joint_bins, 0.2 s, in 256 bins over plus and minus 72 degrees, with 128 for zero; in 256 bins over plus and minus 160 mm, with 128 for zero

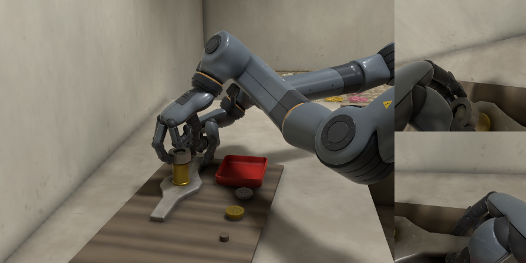R joints 47 20 -54 70 39 -43 66, 687 54 824, -7 53 -85, 100 1 -8, 14, tips 17 24 123, 25 64 125, 6 45 64, -14 43 57. L joints 43 14 -34 76 -2 -106 91, 659 164 891, 1 0 -100, -51 -86 0, 42, tips 17 -16 123, 26 -74 125, 6 -75 125, -13 -42 57. Torso joints 647. Base. Camera 193 833 1230, 50 -80 -34, -85 -52 -4

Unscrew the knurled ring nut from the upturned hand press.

128 128 128 128 128 128 128 1 128 128 128 128 128 128 128 128 128 128 128 128 126 131 128 133 129 132 122 119 128 130 128 128 126 128 128 126 128 128 128 128 128 128 128 128
